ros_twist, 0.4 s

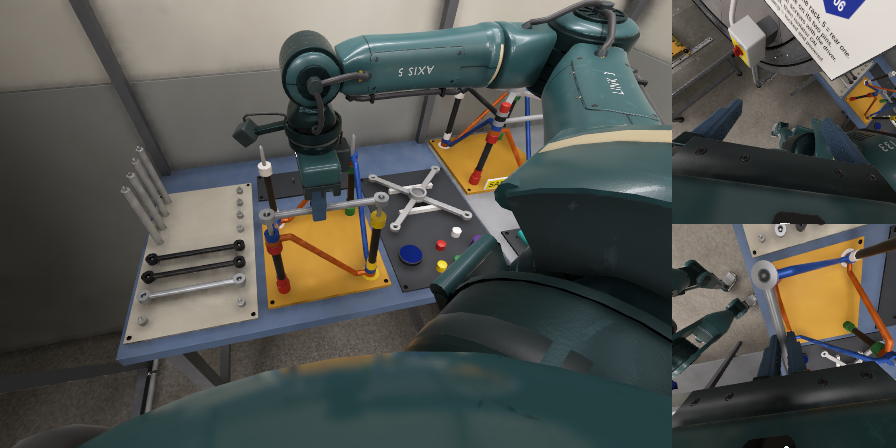R 361 -262 215, 0 0 -100, 87 -50 0, 10. L 107 322 525, 54 -2 -84, 9 -99 8, 110. Base. Head -42 48. Camera 88 -53 562, 50 -45 -74, -67 -74 0

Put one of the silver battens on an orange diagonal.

right_twist: {linear: {x: -0.001, y: 0.000, z: -0.067}, angular: {x: 0.00, y: 0.00, z: 0.00}}
right_gripper: {position: 0.000}
left_twist: {linear: {x: 0.000, y: 0.000, z: 0.000}, angular: {x: 0.00, y: 0.00, z: 0.00}}
left_gripper: {position: 0.110}
cmd_vel: {linear: {x: 0.000, y: 0.000}, angular: {z: 0.000}}
head: {pan: 0.00, tilt: 0.00}
